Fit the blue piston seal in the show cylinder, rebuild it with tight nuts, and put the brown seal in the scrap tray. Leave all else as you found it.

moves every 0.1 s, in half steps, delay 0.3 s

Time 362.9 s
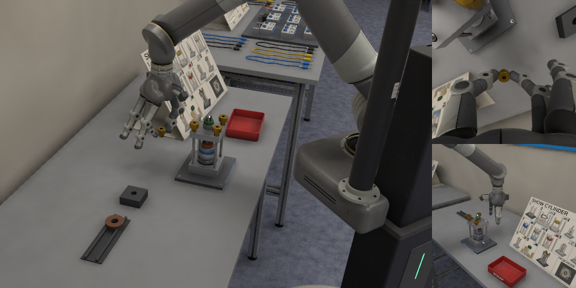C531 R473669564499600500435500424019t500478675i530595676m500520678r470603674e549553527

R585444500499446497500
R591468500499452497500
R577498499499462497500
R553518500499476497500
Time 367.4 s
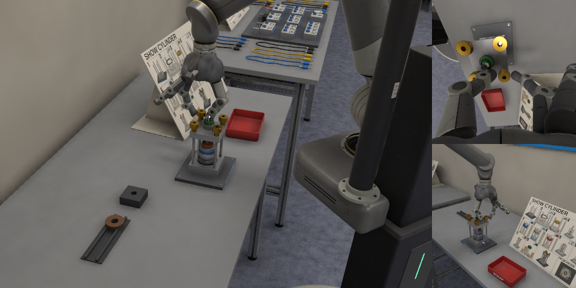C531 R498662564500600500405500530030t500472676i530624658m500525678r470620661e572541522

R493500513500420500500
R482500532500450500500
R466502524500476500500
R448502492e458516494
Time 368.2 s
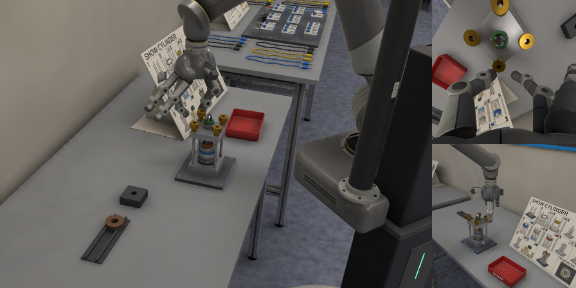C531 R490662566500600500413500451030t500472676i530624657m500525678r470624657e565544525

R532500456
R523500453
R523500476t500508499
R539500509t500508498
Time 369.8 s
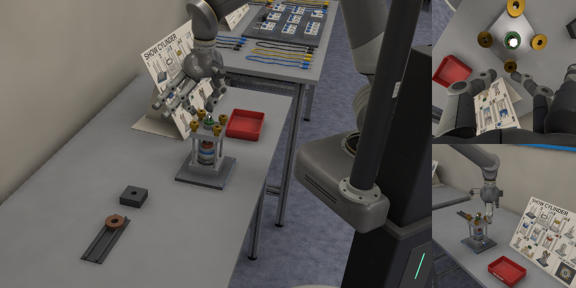C531 R490662566500600500412501452026t500472676i530625657m500522677r470625657e566544526

R532500456
R523500453498500499500
R525500477t500507499
R539500509t500508499
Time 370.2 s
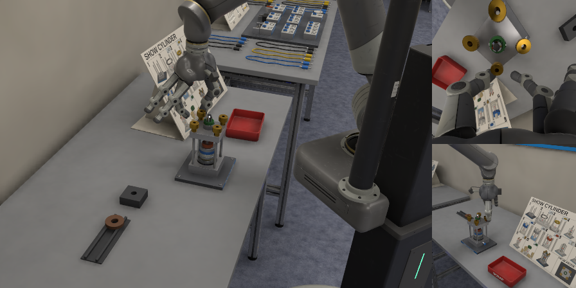C531 R496662562500600501413500451036t500466677i530625657m500525678r470625657e572541524

R538500530t500503500
R516498533t500501500
R495500532t500499500
R488502540e473508503
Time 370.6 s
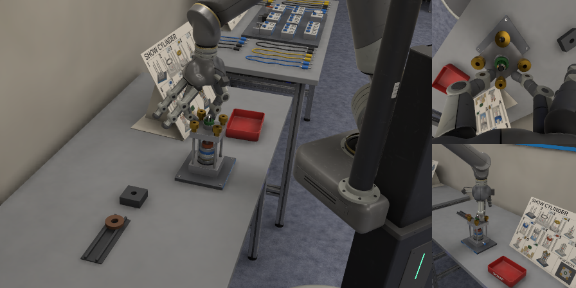C531 R502662561500600500413500451030t500473676i530625657m500525678r470625657e577540524

R495502545m500493499
R509500541m500488498
R483500513m500486498
R424500469m500486497
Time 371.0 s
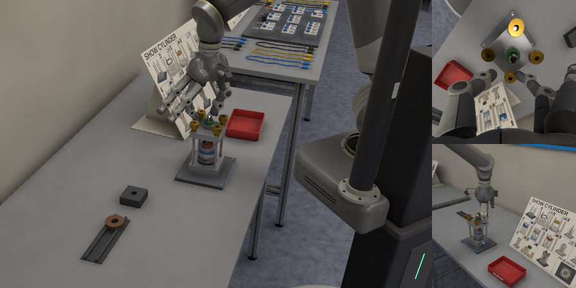C531 R501662569500600500413500451039t500472676i530625657m500535680r470625657e573541525

R417500452m500495499
R476502471m500502500
R530498487m500504501
R543498475m500504501
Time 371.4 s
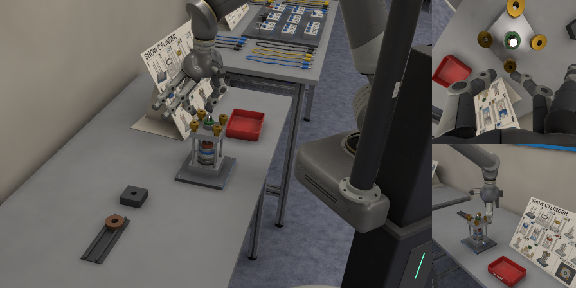C531 R491662567500600500413500451026t500472676i530625657m500522677r470625657e565544525

R532500456
R521500452
R511500468t500507498
R506500489t500508498
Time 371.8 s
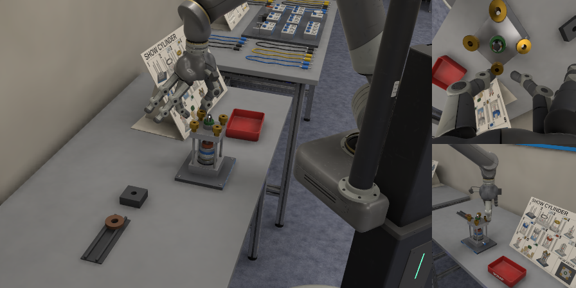C531 R496662562500600500413500451036t500466677i530625657m500525678r470625657e571541524

Rt500506499
Rt500503500
Rt500502500
R512500508
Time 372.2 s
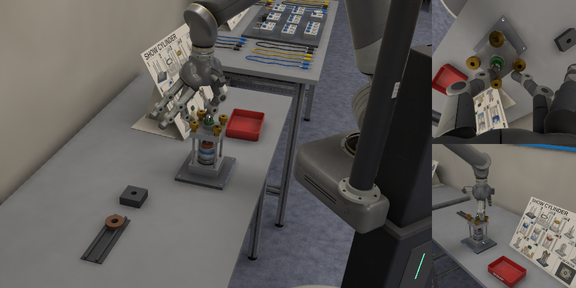C531 R497662558500600500413500451030t500472676i530625657m500525678r470625657e574541523

R534500523
R536500530t500499500
R514498532
R495500532
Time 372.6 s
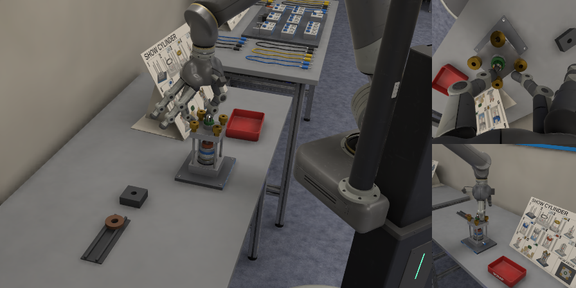C531 R499662559500600500413500451029t500474676i530625657m500525678r470625657e576540523

R488502540t500499500m500496499
R495500545m500492498
R509500541m500488497
R483500513m500486497
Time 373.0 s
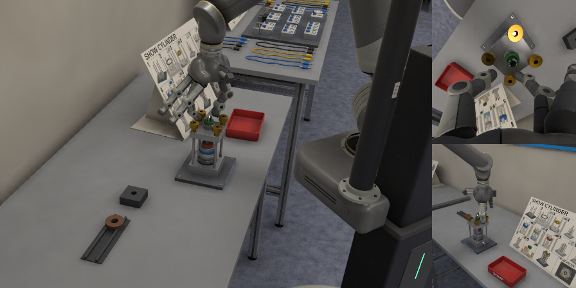C531 R502662565500600500413500451038t500473676i530625657m500534680r470625657e574541525

R424500469m500486497e449520488
R417502452m500494499
R475502470m500502501
R528498487m500504501
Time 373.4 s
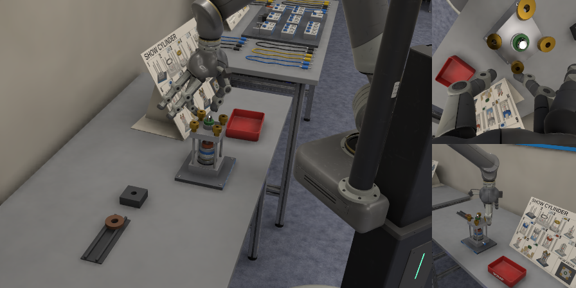C531 R494662569500600500413499451027t500472676i530625657m500523677r470625657e568543526

R541498474m500504501
R532500456
R523500453
R525500477t500508498
